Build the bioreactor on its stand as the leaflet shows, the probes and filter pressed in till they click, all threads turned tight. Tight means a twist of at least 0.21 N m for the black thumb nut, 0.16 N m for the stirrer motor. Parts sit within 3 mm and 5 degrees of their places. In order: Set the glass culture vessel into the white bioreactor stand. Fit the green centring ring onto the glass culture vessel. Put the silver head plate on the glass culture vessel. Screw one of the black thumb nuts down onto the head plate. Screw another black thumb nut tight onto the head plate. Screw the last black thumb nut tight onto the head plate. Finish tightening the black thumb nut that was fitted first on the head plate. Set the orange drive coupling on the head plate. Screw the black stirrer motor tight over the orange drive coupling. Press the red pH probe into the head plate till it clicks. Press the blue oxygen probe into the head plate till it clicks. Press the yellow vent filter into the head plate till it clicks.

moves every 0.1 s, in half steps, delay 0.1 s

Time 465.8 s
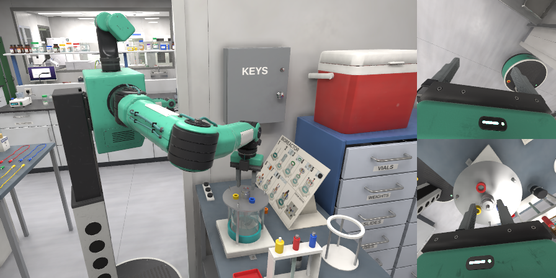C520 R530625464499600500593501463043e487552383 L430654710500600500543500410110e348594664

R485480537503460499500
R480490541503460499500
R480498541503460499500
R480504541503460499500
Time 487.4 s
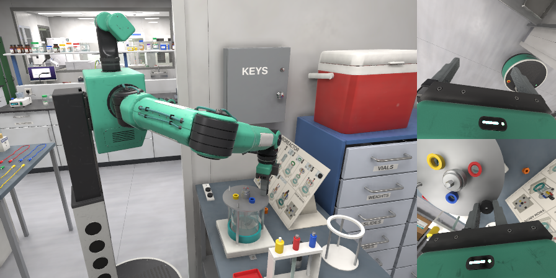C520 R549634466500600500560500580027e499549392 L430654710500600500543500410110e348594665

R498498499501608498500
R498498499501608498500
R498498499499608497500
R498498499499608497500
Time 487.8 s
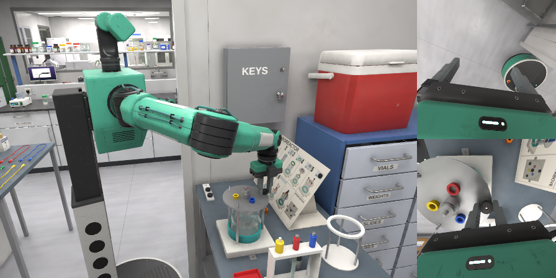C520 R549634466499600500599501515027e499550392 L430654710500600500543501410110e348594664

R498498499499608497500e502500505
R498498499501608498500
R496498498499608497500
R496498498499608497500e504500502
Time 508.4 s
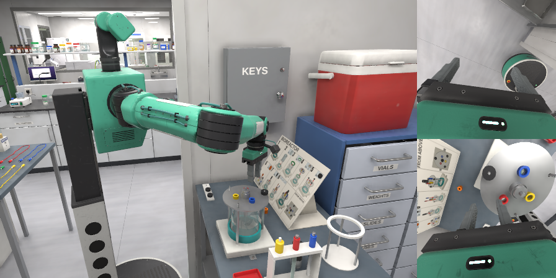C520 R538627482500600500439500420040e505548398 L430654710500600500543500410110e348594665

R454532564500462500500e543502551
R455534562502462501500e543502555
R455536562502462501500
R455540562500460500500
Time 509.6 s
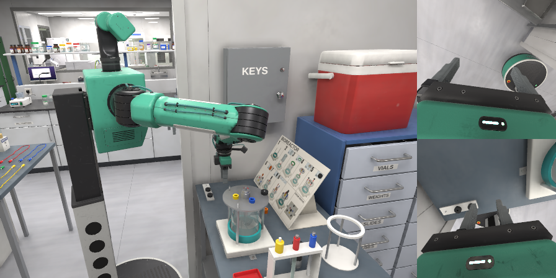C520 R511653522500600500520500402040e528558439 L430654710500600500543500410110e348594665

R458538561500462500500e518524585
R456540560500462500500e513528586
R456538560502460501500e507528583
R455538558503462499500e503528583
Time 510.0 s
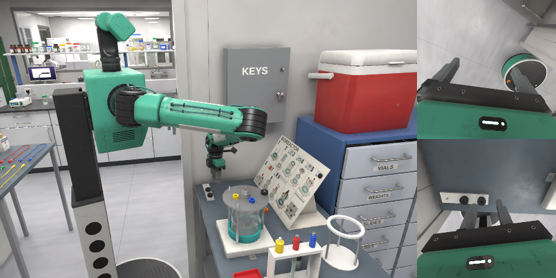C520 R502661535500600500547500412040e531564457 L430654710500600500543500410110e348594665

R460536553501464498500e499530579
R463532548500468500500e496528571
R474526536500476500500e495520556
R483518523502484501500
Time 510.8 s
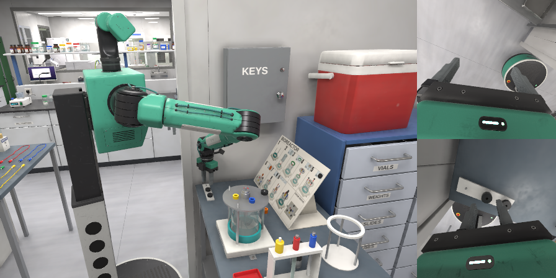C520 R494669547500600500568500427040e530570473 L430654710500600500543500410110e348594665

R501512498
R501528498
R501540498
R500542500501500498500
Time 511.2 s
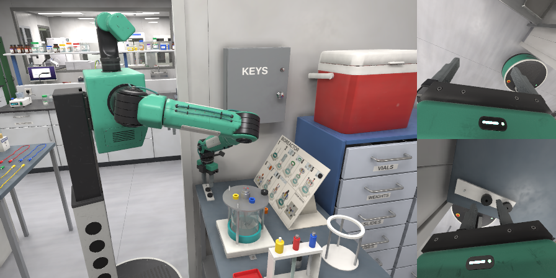C520 R495674547500600500568500427040e529573474 L430654710500600500543500410110e348594665

R498538499
R499526497
R500514496
hold
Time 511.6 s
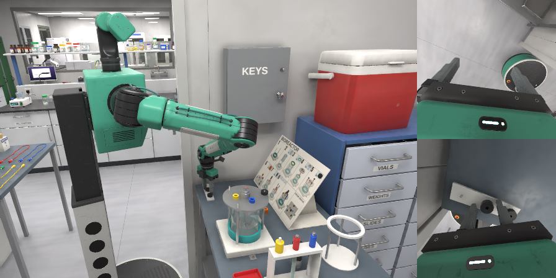C520 R495681547500600500568500427040e528578475 L430654710500600500543500410110e348594665

hold
R499498497500500500460
hold
R498498499
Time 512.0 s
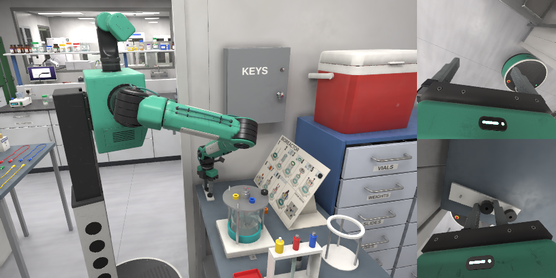C520 R495681547500600500568500427027e528578475 L430654710500600500543500410110e348594665

hold
hold
hold
R499476497500498500500
R501452494500494500500e510464494
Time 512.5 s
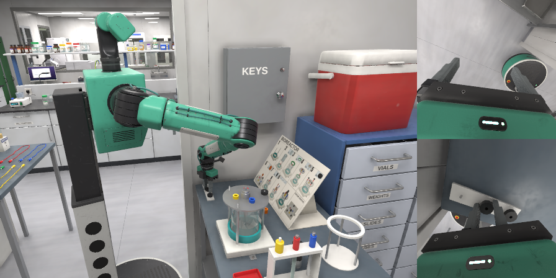C520 R494681547500600500568500427027e528577475 L430654710500600500543500410110e348594665

R506434480500482500500e515446481
R510430465500470500500e515440463
R514432449500462500500e513436450
R514436437499460502500
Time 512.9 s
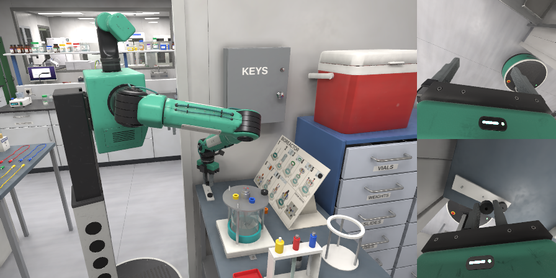C520 R496669544501600500577500436027e530568470 L430654710500600500543500410110e348594665

R513442430499460502500
R511446429500460500500
R508448427498460499500
R506450426497462501500
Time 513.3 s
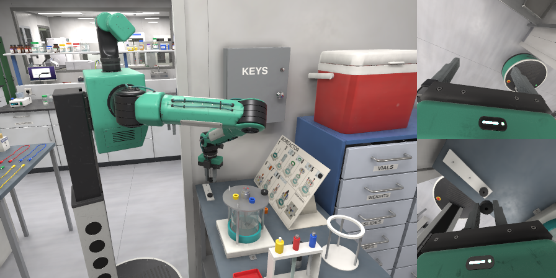C520 R499657530500600501592500461027e531556456 L430654710500600500543500410110e348594665

R505452423499462502500e481468408
R503452422500460500500e474478400
R504454420500460500500e467480401
R504456420498460499500e459494394
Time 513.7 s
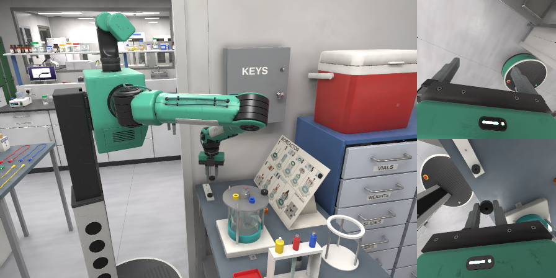C520 R500645513500600501600500492027e525547431 L430654710500600500543500410110e348594665

R507460420497460501500
R510460419497460501500e443498395
R511464417499462502500e432502391
R511466415500462500500
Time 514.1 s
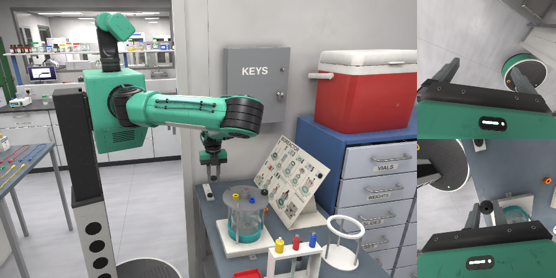C520 R502637497500600500598500521027e513547408 L430654710500600500543500410110e348594665

R518468416500460500500
R519470417498460499500
R523472419497460501500
R526474418497460501500
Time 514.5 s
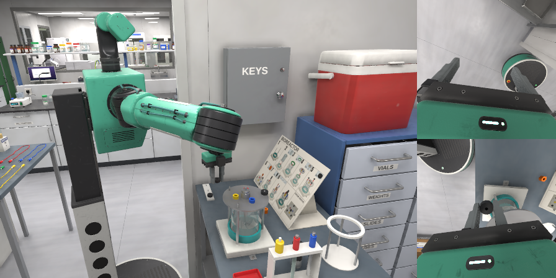C520 R505631482500600501590499544027e499548392 L430654710500600500543500410110e348594665

R531478417500460500500
R531480417500460500500
R535482419498460499500
R535486421497460501500
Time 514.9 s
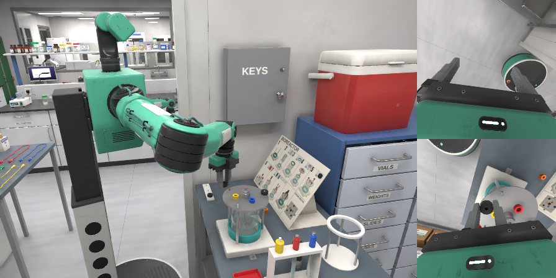C520 R512626463500600501571499571027e475553377 L430654710500600500543500410110e348594665

R537490427499462502500
R533492434500466500500
R527496451498474499500
R518500467498482499500
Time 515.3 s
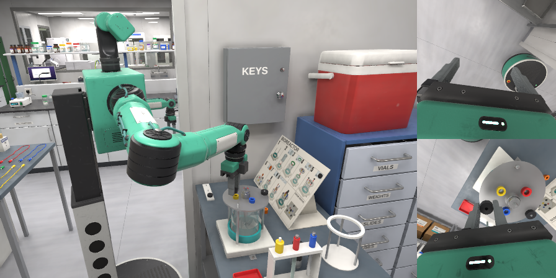C520 R520624448500600501550499586027e465555373 L430654710500600500543500410110e348594665

R509502484
R501500494
hold
hold
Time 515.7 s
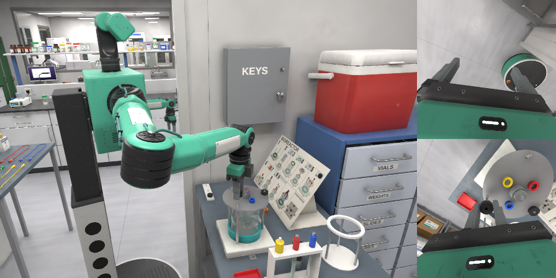C520 R522624445500600500545500589027e465555372 L430654710500600500543500410110e348594665

R497502501
R497506501
R499508502
R499508502502500501500
R497508501
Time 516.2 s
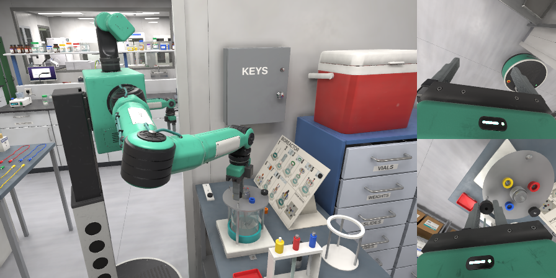C520 R522626446500600500546500589027e466555373 L430654710500600500543501410110e348594665

R496510498
R498510499
R498508499
R498508499
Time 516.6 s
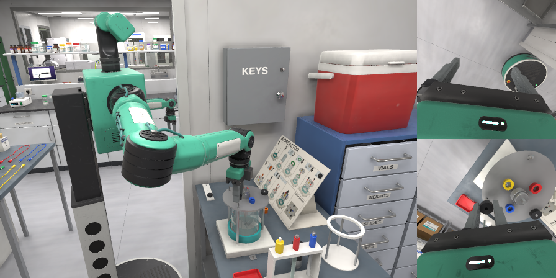C520 R521628446500600501546499589027e466555373 L430654710500600500543500410110e348594665

R499510497
R498510499
R498508499
R498508499
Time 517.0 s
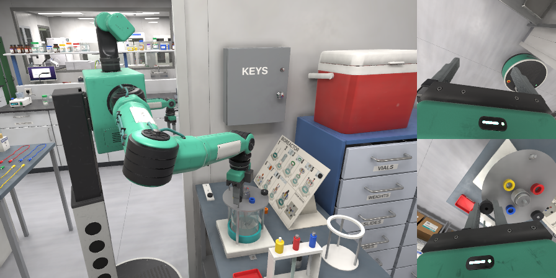C520 R521630446499600501546500589027e467554373 L430654710500600500543501410110e348594665

R496510498
R496510498
R498510499
R498510499
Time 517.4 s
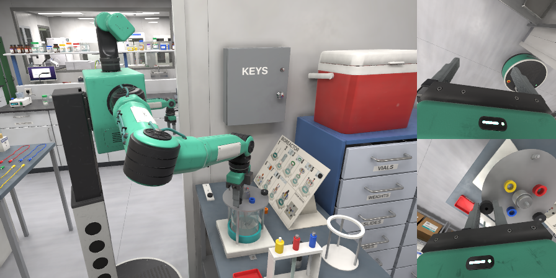C520 R521632446500600501546500589027e467554373 L430654710500600500543501410110e348594665

R498508499
R498508499
R498508499
R498508499
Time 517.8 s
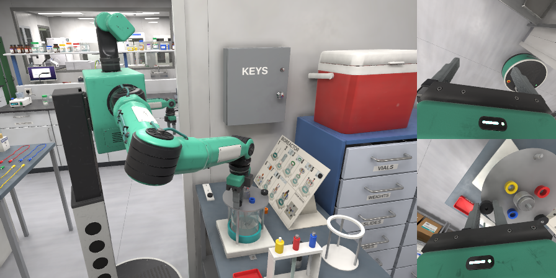C520 R522634446500600501546499589027e468554373 L430654710500600500543500410110e348594665

R497504501
hold
hold
R498500499
hold
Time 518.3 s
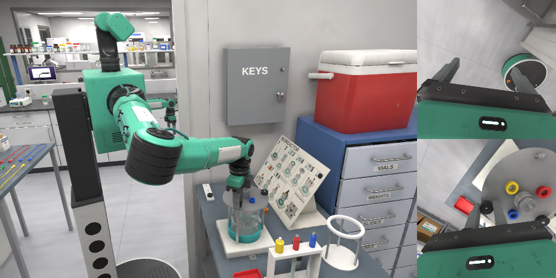C520 R522634446500600501546499589027e468554373 L430654710500600500543500410110e348594665

hold
hold
R498498499
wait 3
R498500499500508500500
R498502499500544500500
R497504501500586500500
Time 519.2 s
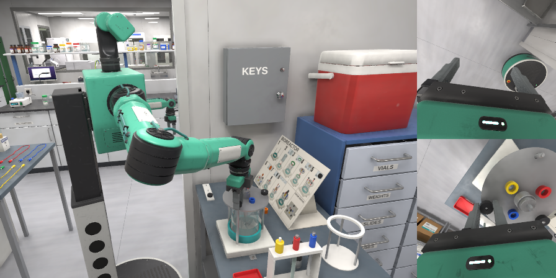C520 R522634446500600501547499588027e468554373 L430654710500600500543500410110e348594665

R497504501500610500500
R497504501500614500500
R497504501500614500500e499506502
R497504501500614500500
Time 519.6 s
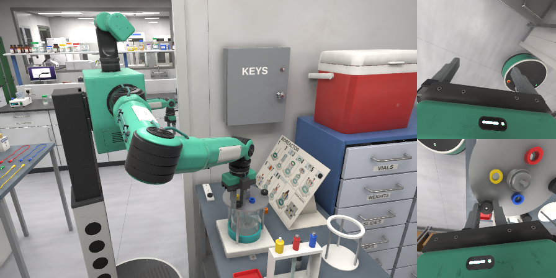C520 R522634446500600501593500537027e468553373 L430654710500600501543501410110e348594665

R497504501500616500500
R497504501500616500500
R497504501500614500500
R497504501500614500500
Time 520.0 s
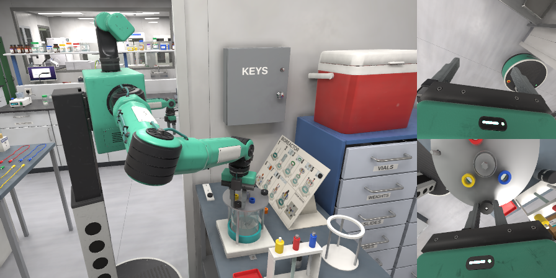C520 R522634446500600501586501448027e468554373 L430654710500600500543501410110e348594665

R497504501500616500500e500502500
R497504501500616500500
R497504501500614500500
R497502501500614500500
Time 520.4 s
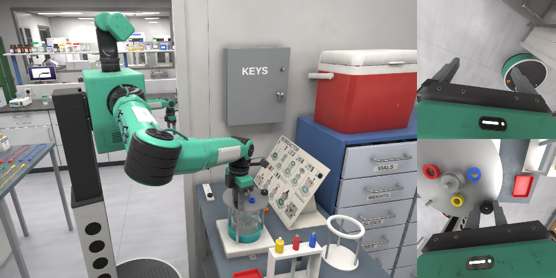C520 R522635446500600501520501402027e468554373 L430654710500600500543500410110e348594665

R497502501500614500500e503504504
R497502501500616500500
R497502501500616500500
R497502501500614500500
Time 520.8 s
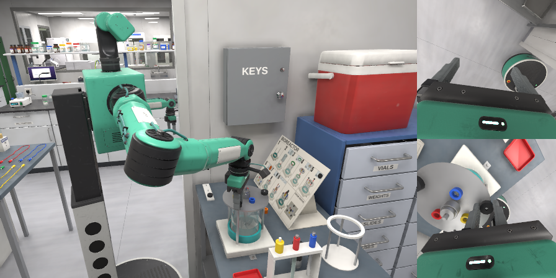C520 R522635446500600501451501413027e467555373 L430654710500600501543501410110e348594665

R497502501500614500500e502502501
R497502501500614500500
R497502501500614500500
R497502501502608501500
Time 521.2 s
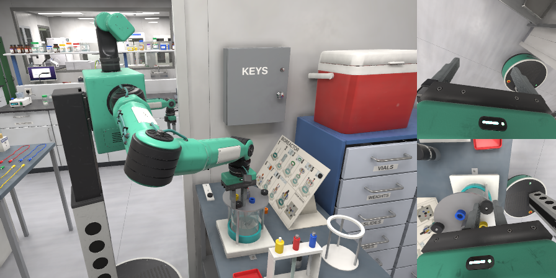C520 R522635446500600501401500486027e468554373 L430654710500600500543501410110e348594665

R497502501502576501500
R497502501500532500510
R497502501500468500508e503506504
R497502501502416501500
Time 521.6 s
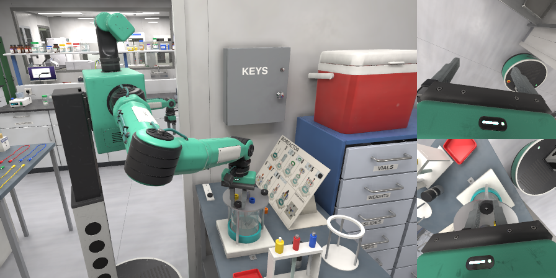C520 R521635446500600500404500527037e468555373 L430654710500600500543500410110e348594665

R498498499502392501500
R497498496500388500500
R498500499500386500500
R498500499500386500500e504500502
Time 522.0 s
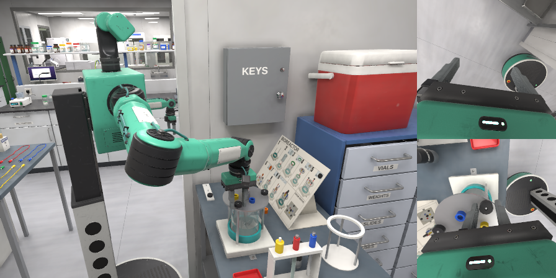C520 R521635446500600501412500453035e468554373 L430654710500600500543500410110e348594665

R498498499500386500500
R498498499501388498500
R498500499500386500500
R498500499500386500500e501504503
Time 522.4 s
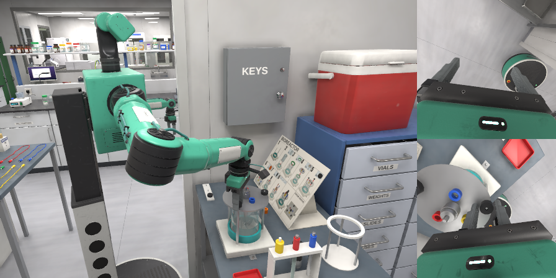C520 R521635446500600501474501403035e468554374 L430654710500600500543500410110e348594665

R498498499500386500500
R498498499502388501500
R496500498500386500500
R498500499500386500500
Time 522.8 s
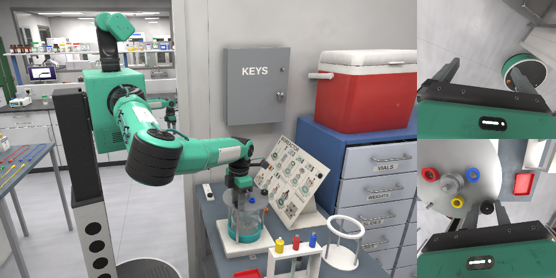C520 R521635446499600501553501415035e468554374 L430654710500600500543501410110e348594665

R498498499500386500500
R499498497502388501500e497504501
R499498497502388501500
R498498499500386500500
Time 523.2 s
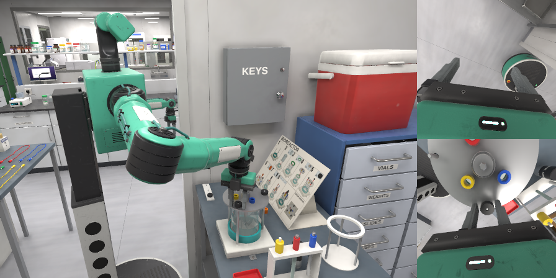C520 R521635446500600501596501471035e468554373 L430654710500600500543500410110e348594665

R498500499500386500500
R498500499500386500500
R498498499502386501500
R498498499500386500500e497504501
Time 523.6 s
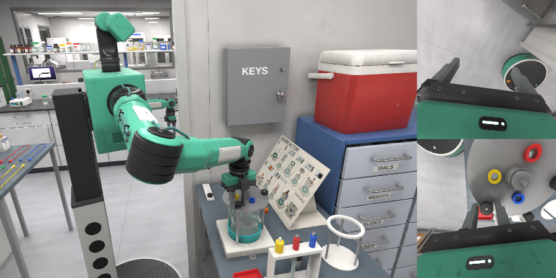C520 R521635446500600501581500559035e468553374 L430654710500600500543500410110e348594665

R498498499500388500500
R498498499500396500500
R498500499500432500500
hold
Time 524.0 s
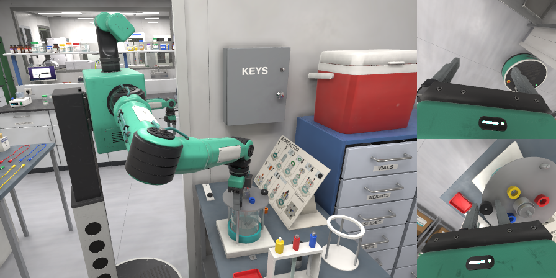C520 R521635446500600501517499599035e468553374 L430654710500600500543501410110e348594665

R498500499500496500500
hold
R496498498500508500481
R498498499500544500500
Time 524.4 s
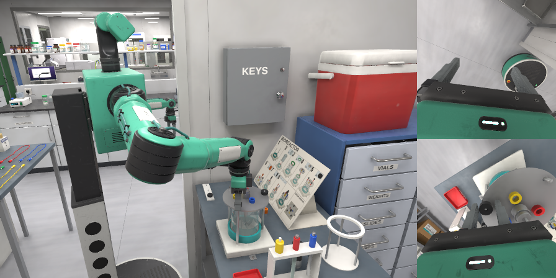C520 R521635446500600501512499599035e468553374 L430654710500600500543500410110e348594665

R498498499500586500500
R500498500500608500500
R498498499500612500500e499504502
R498498499501612498500
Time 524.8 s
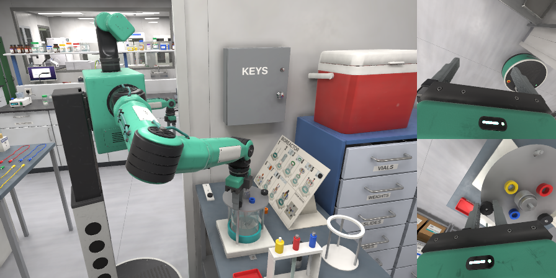C520 R521635446500600501567500574026e468553374 L430654710500600500543501410110e348594665

R498498499500612500500
R498498499500612500500
R498498499500612500500e499504502
R496498498500612500500
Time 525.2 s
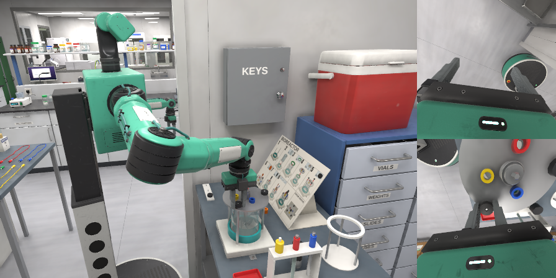C520 R522635446500600501599500513026e468553374 L430654710500600500543501410110e348594665

R496498498498612499500
R496498498498612499500
R496498498500612500500
R496498498500612500500e501504503
